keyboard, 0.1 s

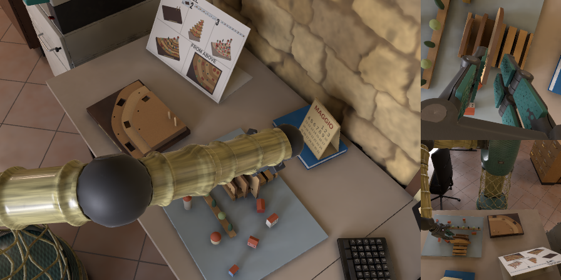R 130 1046 673, -19 93 32, 86 0 51, 22. Base. Camera 1217, 0 81 59, 100 0 0

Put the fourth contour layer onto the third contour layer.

> a1 f3
